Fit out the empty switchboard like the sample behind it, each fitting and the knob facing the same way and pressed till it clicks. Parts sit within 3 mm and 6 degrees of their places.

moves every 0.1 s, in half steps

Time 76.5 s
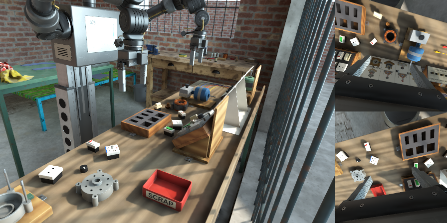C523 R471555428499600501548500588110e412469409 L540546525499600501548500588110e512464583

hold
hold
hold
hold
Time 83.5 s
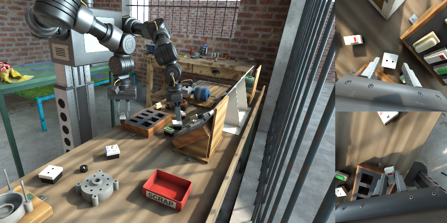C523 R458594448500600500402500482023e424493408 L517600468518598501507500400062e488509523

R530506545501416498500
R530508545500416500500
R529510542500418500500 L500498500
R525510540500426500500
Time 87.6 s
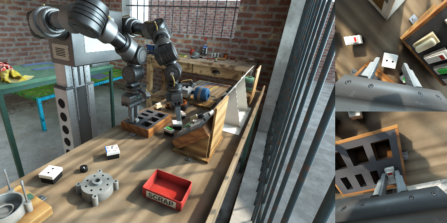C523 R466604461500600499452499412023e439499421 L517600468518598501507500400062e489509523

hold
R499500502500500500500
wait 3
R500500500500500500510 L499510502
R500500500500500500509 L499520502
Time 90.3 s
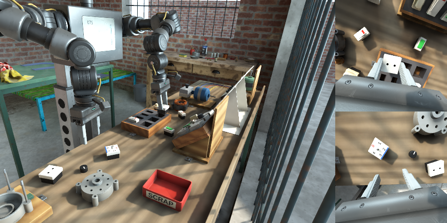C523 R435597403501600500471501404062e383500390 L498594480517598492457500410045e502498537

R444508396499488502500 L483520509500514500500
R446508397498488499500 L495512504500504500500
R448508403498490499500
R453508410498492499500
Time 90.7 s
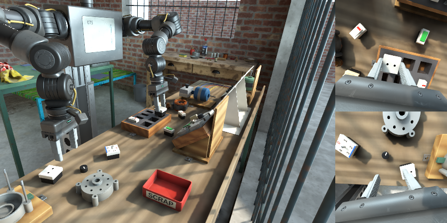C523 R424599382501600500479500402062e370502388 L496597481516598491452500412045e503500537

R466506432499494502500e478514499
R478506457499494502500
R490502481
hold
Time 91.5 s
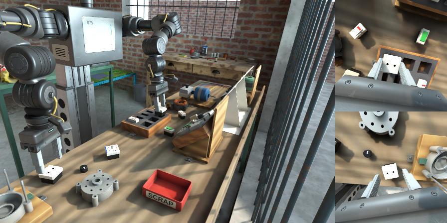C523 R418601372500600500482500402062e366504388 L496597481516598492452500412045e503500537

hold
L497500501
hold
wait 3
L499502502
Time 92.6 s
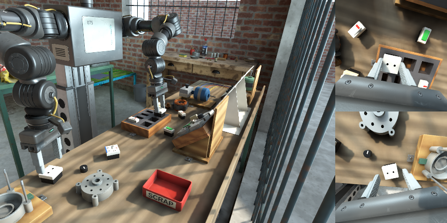C523 R419601372500600500482500402062e366504388 L496599481516598492452500412045e503502537

L500512500
L497514501
L497512501
L499512502
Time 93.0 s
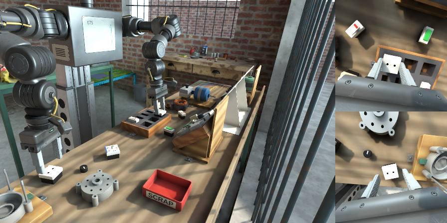C523 R419601372500600500482500402062e366504388 L496601481516598491452500412045e503503537

L499512502
L497512501
L497512501e498504496
L499512502e498502496
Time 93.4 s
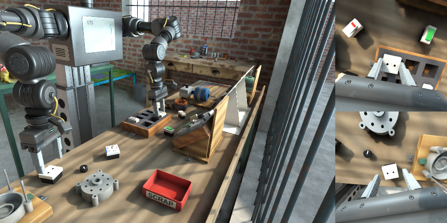C523 R419601372500600500482500402062e366504388 L496604481516598491452500412045e503505536

L499516502
L499520502
L499524502
L497528501
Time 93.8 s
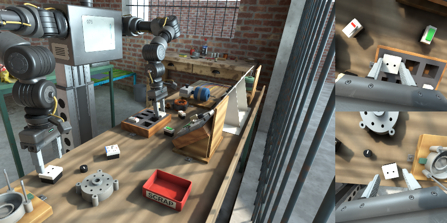C523 R418600372500600500483500402062e367504388 L496604481516598491452500412045e502504536

L497532501
L503502499500500500500
L500502500
hold
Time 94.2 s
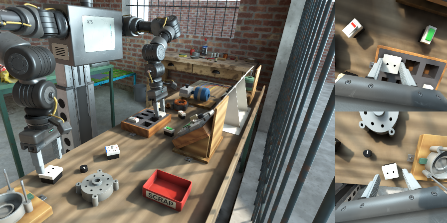C523 R419601372500600500482500402062e367504388 L496604481516598491452500412045e503504536

hold
hold
hold
L497502501
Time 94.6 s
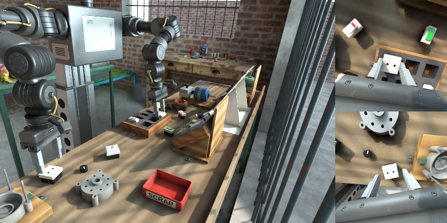C523 R418600372500600500482500402062e367504388 L496604481517598491452500412045e502505536

L497500501501500503500
L497496501
hold
hold
L499500502500500500500
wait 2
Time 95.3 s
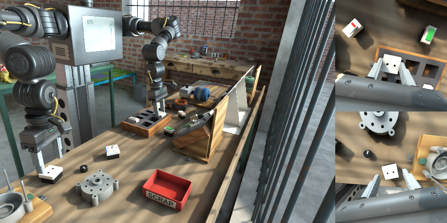C523 R419601372500600500482500402062e367504388 L496604481516598491452500412045e503504536

hold
R499506502 L500500500500500500510
R498512503 L500500500500500500509
R495520504
R495526504
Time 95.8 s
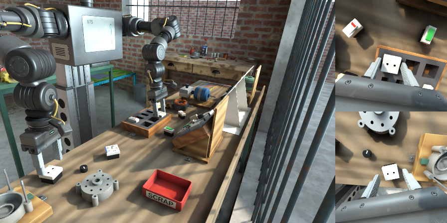C523 R418603373500600500482500402062e367505388 L496604481516598491452500412053e503505536

R495532504
R498534503500500500470 L499496502
R499522502 L501484503501498503500
R499510502 L506470506501494503500
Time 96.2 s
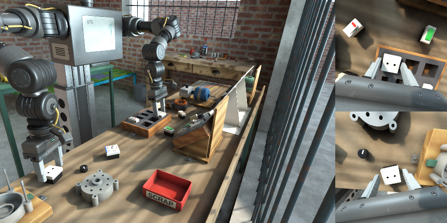C523 R418609373500600500482500402057e368508388 L496603481516598491453500412054e503504537

L522464515502482504500
L538466526503466506500
L555478536504450509500
R502494501 L567490543503440511508
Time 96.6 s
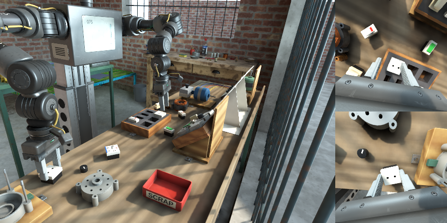C523 R417609373500600500482500402045e368508388 L503596486513599496473500404054e506500541

R502474504 L573500545502436513500
R508452509500502500500 L572508544499436513500
R522436529500504500500 L567514543497438512500
R541434554500506500500 L562516540497442510500
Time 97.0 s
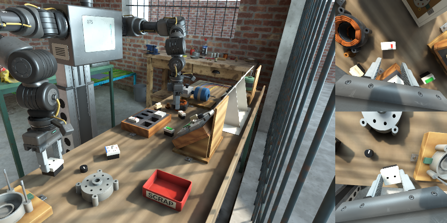C523 R419601376500600500481500402045e366504388 L517597494504600500518499402054e512505550

R561442579500508500500 L549518531498456508500
R572456592502510501500e566474506 L531516518500472504500
R577468598502510501500e578474508 L514510508
R578478601500512500500e585478512 L503502502500496500500
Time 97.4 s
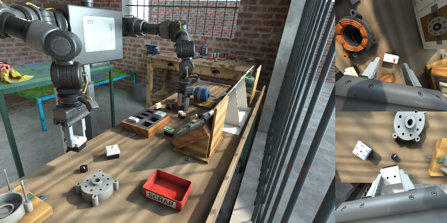C523 R433591393500600500475500403045e378499389 L525600499500600500540500408062e514508554

R579482603500512500500
R578484601500512500500
R581488604500510500500
R579494603503510499500e606484540
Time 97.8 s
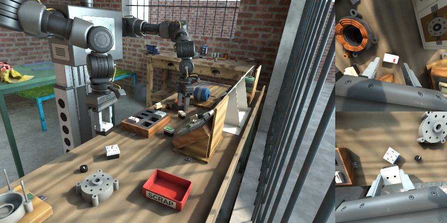C523 R450588414500600499467499406045e398497394 L524600499500600500541500409062e515508555

R578498601503512499500e607476550
R580498602501512498500
R579504603500512500500
R578510601500512500500
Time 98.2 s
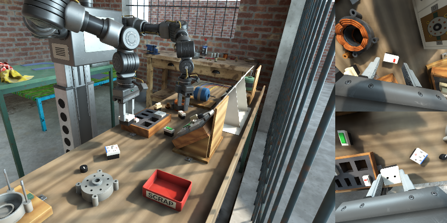C523 R466588435500600500459500409045e420494405 L524600499500600500540500409062e515508555

R574520596500510500500
R567528587501508498500 L500500500
R551534564501506498500
R532538541501506498500e537524535
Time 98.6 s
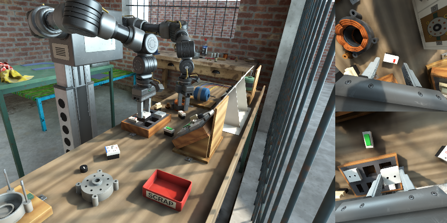C523 R480594453499600500453500411045e436500418 L525600499500600500540500409062e515508555

R512528519
R504514505
hold
hold
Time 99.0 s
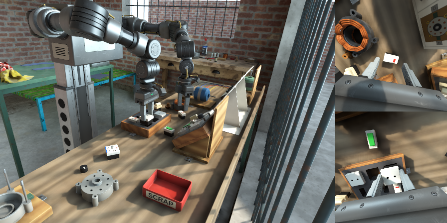C523 R482598455500600500452500412045e439502421 L524600499500600500540500409062e515508555

hold
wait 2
R498500499
R499502497
R501506498
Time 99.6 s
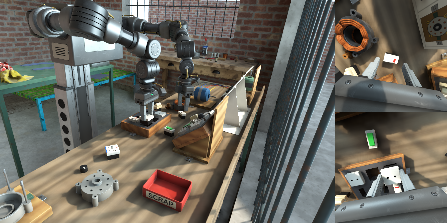C523 R481598455500600500452500412045e439502421 L525600499500600500540500409062e515508555

R500510500
R500512500
R500512500
R500510500
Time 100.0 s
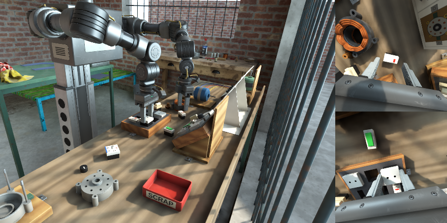C523 R482600455500600500452500412045e439504421 L525600499500600500540500409062e515508555

R500510500
R500510500
R499512502
R499512502
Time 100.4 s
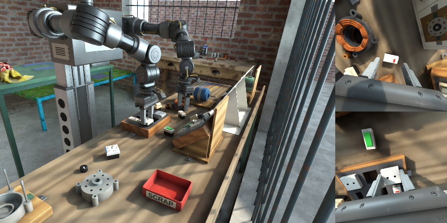C523 R481602455500600500452500412045e439505421 L525600499500600500540500409062e515508555

R500512500
R500512500
R500512500
R500514500
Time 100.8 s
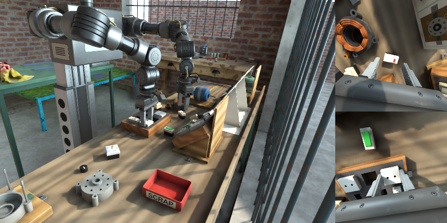C523 R482604455500600500452500412045e439506421 L524600499500600500540500409062e515508555

R500518500
R500524500
R500528500
R500532500
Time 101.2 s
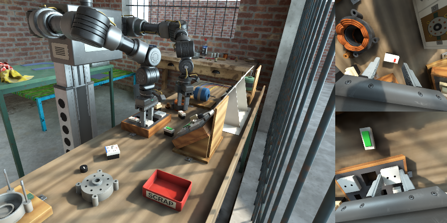C523 R482604455500600500452500412045e439507421 L524600499501600500540500409062e515508555

R500536500
R503502499
R501502498
hold
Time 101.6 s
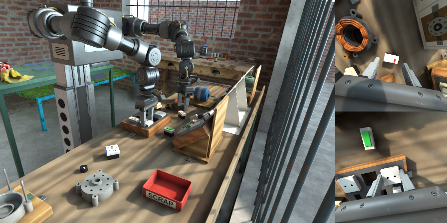C523 R482604455500600500452500412045e439507421 L525601499500600500540500409062e515508555

hold
hold
hold
R500500500
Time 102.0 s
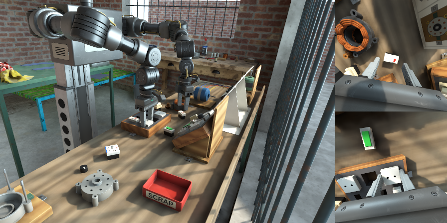C523 R482604455500600500452500412045e439507421 L524600499500600500540500409062e515508555

R499498502
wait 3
R500496500
hold
hold
R500500500
hold
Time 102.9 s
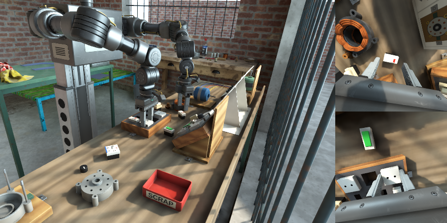C523 R482604455500600500452500412045e439507421 L525600499500600500540500409062e515508555

hold
hold
R500500500500500500510 L500512500
R500500500500500500509 L500522500
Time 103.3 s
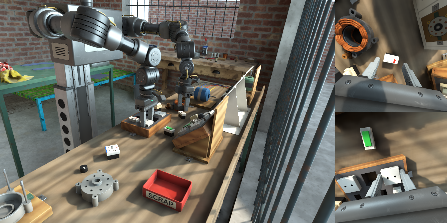C523 R482604455500600500452500412047e439507421 L525601499500600500540500409062e515509555

L500530500
L500530500
L497530501
R497494501 L497526501500500500470
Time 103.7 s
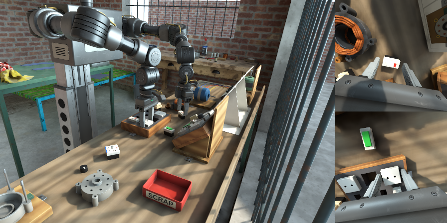C523 R482604455500600500452500412054e439507421 L524608499500600500540500409062e514513554

R497470498
R495446493500502500500
R486450471500510500500
R473468447499520502500 L500500500
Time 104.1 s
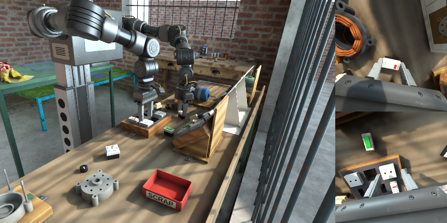C523 R480596451500600500448500415054e437501418 L524609499500600500540500409045e514514553

R461488424499528502500
R454498408500532500508 L498496496
R450506402500536500500 L487468495500496500500
R450510399500538500500e427502446 L474438489500490500500
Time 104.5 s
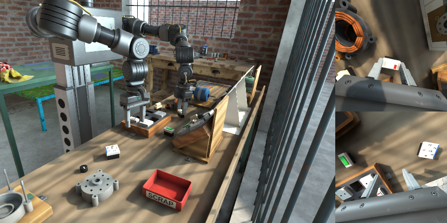C523 R470596432500600500429500429062e424501407 L523605498500600500542500409045e514513554

R450512402500536500500 L450416483500480500500e499436495
R450512402500536500500 L427412474500472500500e488416481
R451514405500534500500 L411428467500466500500e477420468
R454514411500532500500 L405450464502462501500e472448461
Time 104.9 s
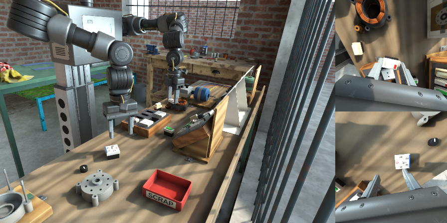C523 R460598413500600500414500449062e409502398 L508589493501600499560499420045e512498551

R467514433500524500500 L404472463501462503500e467470453
R481510461498516499500 L405484464501462503500e464476451
R491506483 L404498466499462502500e461492447
L411508467500464500500
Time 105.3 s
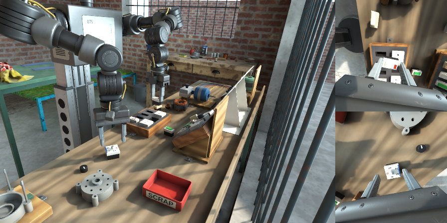C523 R456600405500600500409500458062e403504395 L488587485500600500579500439045e505493541

L420520470500468500500
L436532475500474500500
L461544484499484502500
L483548493
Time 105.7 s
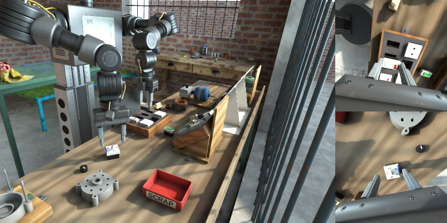C523 R456600405500600500409500458062e403504395 L477594481500600500588500452045e499500533

L496534500
L499516502
hold
hold
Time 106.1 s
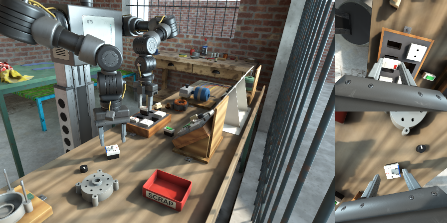C523 R456600405500600500409500458062e403504395 L477597481500600500588500452045e499504532

hold
hold
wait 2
L499502502501498498500
L499506502
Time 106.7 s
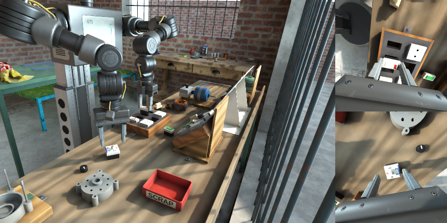C523 R456600405500600500409500458062e403504395 L477598481500600500588500452045e498504532

R500500500 L499510502
L499512502
L499512502
L500512500
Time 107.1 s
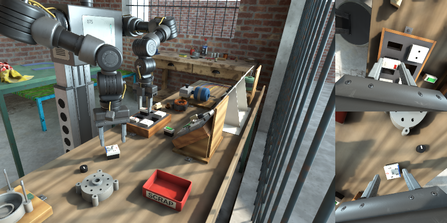C523 R456600405500600500409500458062e403504395 L477600481500600500588500453045e498505532

L500512500
L500512500
L500514500
L500518500
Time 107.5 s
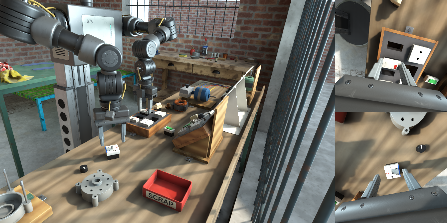C523 R456600405500600500409500458062e403504395 L476602481501600500588499453045e498507531

L500518500
L500516500
L500518500
L500524500
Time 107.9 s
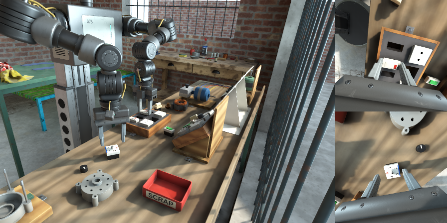C523 R456600405500600500409500458062e403504395 L477603481501600500588499453045e498508531

L500526500
L500530500
L502528501
L500532500
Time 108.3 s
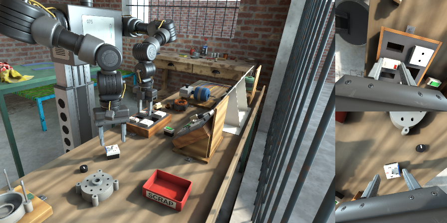C523 R456600405500600499409500458062e403504395 L477604481500600500588500453045e498509531

L501502498
hold
hold
hold
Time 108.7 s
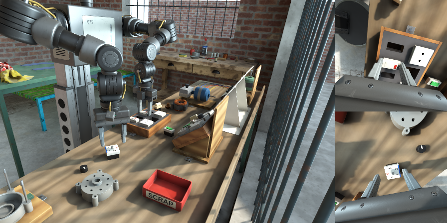C523 R457600405500600500409500458062e403504395 L477604481501600500588499453045e498509531

hold
hold
L500498500
L500496500
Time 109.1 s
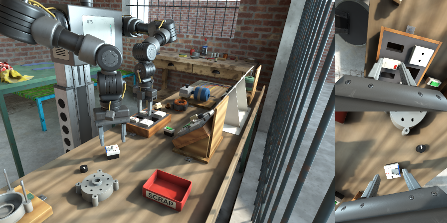C523 R456600405500600500409500458062e403504395 L477604481501600500588499453045e498509531

hold
hold
L499500502
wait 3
R499510502 L499500502500500500510
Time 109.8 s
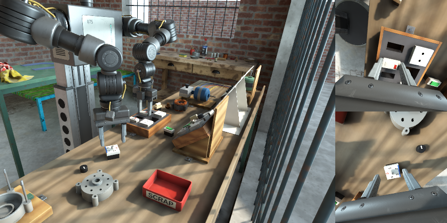C523 R456600405500600500409500458062e403504395 L477604481501600500588499453045e498509531

R498522503 L499500502500500500509
R495530504
R495532504
R495530504
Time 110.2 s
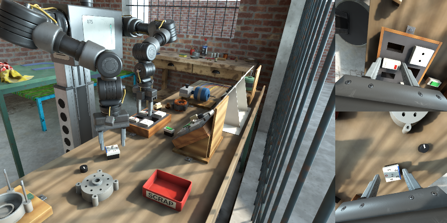C523 R456605405500600500409500458062e403507395 L476604481501600500588499453054e498509531

R496526502500500500470 L502494501
R499516502 L510466510500502500500
L521442524500504500500
L535446551499508502500
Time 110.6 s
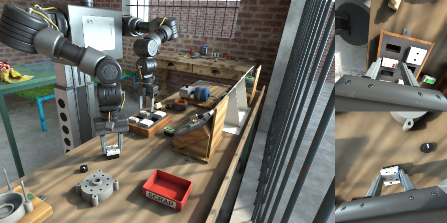C523 R455609406500600500409500458045e403510395 L478598483501600500587499451054e501504534

L549468575499512502500
L556492595500514500500
R501496503 L549508602502516501486e556490590
R501474503500502500500 L538520605502516501500e548500588
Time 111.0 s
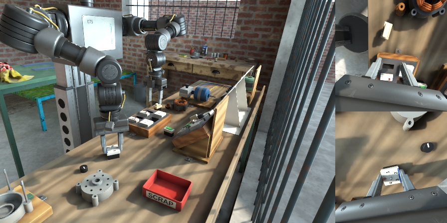C523 R455609406500600500409500458045e403510395 L489595501500600500582499443053e512501551

R505450507500504500500 L527524597500514500500e539504580
R515436527500512500500 L516524576500510500500e527516562
R526434552500522500500 L508522551e514514536
R539444573500532500500 L503514523502502501500e507508516
